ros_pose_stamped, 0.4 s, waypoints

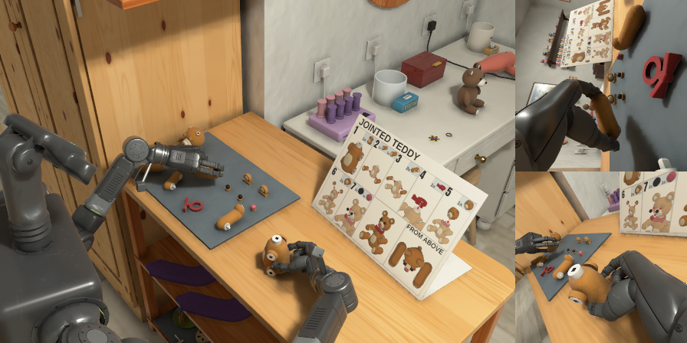R 549 18 46, -49 76 -42, 84 54 0, 30, tips 15 15 124, 15 75 125, 6 45 63, -10 43 56, -22 42 51. L 528 409 68, 69 21 -69, -52 81 -28, 84, tips 16 1 126, 23 -98 126, 6 -99 126, -10 -43 56, -22 -42 51. Base. Camera 27 -764 1028, 40 69 -61, 86 -51 -1
right_pose: {position: {x: 0.5485, y: 0.0179, z: 0.0462}, orientation: {x: -0.403, y: -0.741, z: -0.256, w: 0.472}}
right_gripper: {position: 0.0300}
right_thumb: {thumb_x: 0.0148, thumb_y: 0.0153, thumb_z: 0.1244}
right_index: {index_x: 0.0151, index_y: 0.0751, index_z: 0.1254}
right_middle: {middle_x: 0.0062, middle_y: 0.0455, middle_z: 0.0626}
right_ring: {ring_x: -0.0100, ring_y: 0.0430, ring_z: 0.0562}
right_little: {little_x: -0.0218, little_y: 0.0417, little_z: 0.0512}
left_pose: {position: {x: 0.5282, y: 0.4092, z: 0.0684}, orientation: {x: -0.311, y: 0.865, z: -0.019, w: 0.395}}
left_gripper: {position: 0.0844}
left_thumb: {thumb_x: 0.0157, thumb_y: 0.0010, thumb_z: 0.1257}
left_index: {index_x: 0.0234, index_y: -0.0979, index_z: 0.1256}
left_middle: {middle_x: 0.0060, middle_y: -0.0990, middle_z: 0.1256}
left_ring: {ring_x: -0.0105, ring_y: -0.0433, ring_z: 0.0557}
left_little: {little_x: -0.0222, little_y: -0.0420, little_z: 0.0510}
base: {forward: 0.0000, left: 0.0000, turn_left: 0.000}

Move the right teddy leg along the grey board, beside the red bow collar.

right_pose: {position: {x: 0.5495, y: 0.0182, z: 0.0462}, orientation: {x: -0.397, y: -0.744, z: -0.252, w: 0.475}}
right_gripper: {position: 0.0151}
right_thumb: {thumb_x: 0.0151, thumb_y: 0.0373, thumb_z: 0.1203}
right_index: {index_x: 0.0175, index_y: 0.0539, index_z: 0.1203}
right_middle: {middle_x: 0.0063, middle_y: 0.0455, middle_z: 0.0625}
right_ring: {ring_x: -0.0101, ring_y: 0.0432, ring_z: 0.0558}
right_little: {little_x: -0.0211, little_y: 0.0410, little_z: 0.0510}
left_pose: {position: {x: 0.5115, y: 0.4022, z: 0.0569}, orientation: {x: -0.213, y: 0.834, z: 0.040, w: 0.507}}
left_gripper: {position: 0.0698}
left_thumb: {thumb_x: 0.0169, thumb_y: -0.0451, thumb_z: 0.1217}
left_index: {index_x: 0.0219, index_y: -0.0711, index_z: 0.1264}
left_middle: {middle_x: 0.0064, middle_y: -0.0730, middle_z: 0.1235}
left_ring: {ring_x: -0.0107, ring_y: -0.0436, ring_z: 0.0554}
left_little: {little_x: -0.0215, little_y: -0.0412, little_z: 0.0507}
base: {forward: 0.0005, left: -0.0003, turn_left: 0.001}
